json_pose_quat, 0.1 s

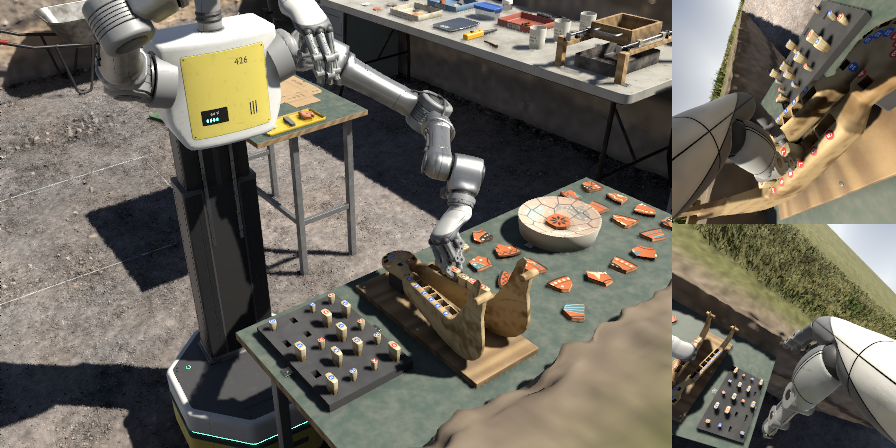R 529 56 604, 0 0 -100, 100 0 0, 104, tips 9 -10 133, 25 112 135, 7 113 135, -11 113 131. L 666 310 106, 42 6 -91, -21 98 -3, 5, tips 16 -36 134, 17 -65 135, 7 -49 68, -11 -46 60. Base. Camera 1727 -537 1055, -76 39 -52, 48 88 -5
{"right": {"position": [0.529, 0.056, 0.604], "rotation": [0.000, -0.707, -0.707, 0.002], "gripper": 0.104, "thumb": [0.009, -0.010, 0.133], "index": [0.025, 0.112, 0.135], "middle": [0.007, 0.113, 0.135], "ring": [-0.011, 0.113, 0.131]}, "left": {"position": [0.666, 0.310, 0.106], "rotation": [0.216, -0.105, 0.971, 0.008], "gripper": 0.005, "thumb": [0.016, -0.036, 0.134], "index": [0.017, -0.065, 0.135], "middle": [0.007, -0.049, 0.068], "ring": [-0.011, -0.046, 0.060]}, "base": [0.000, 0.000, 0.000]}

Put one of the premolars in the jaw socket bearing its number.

{"left": {"position": [0.666, 0.310, 0.099], "gripper": 0.000, "thumb": [0.017, -0.048, 0.130], "index": [0.019, -0.053, 0.131]}}
